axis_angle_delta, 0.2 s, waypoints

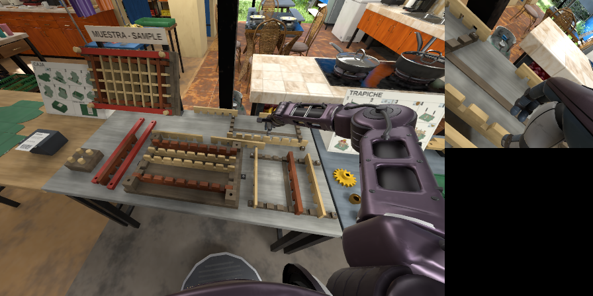R 634 -292 96, -1 1 -100, 96 -26 -1, 25, tips 12 21 105, 20 58 105, 5 58 105, -8 34 55, -18 33 49. Base. Camera 128 -13 607, 64 -8 -76, -12 -99 0

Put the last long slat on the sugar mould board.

position: 0.3 -0.7 -2.0; rotation: -0.50 -0.86 -0.12 0.3; gripper: 2.5; thumb: 0.0 0.0 0.0; index: 0.0 0.0 0.0; ring: 0.0 0.0 0.0; little: 0.0 0.0 0.0
